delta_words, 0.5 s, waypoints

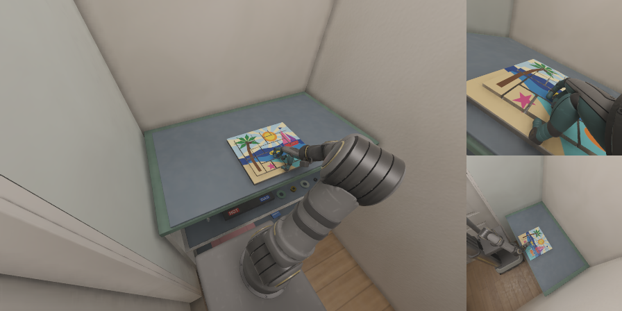R 186 555 457, -43 90 -7, -44 -14 89, 29, tips 12 11 91, 13 68 92, 6 37 55. Base. Camera 584, 0 74 67, 100 0 0

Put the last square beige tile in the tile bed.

R right 5 up 84 away 4 tipaway 0 open 1t501500499i499501500m500499508
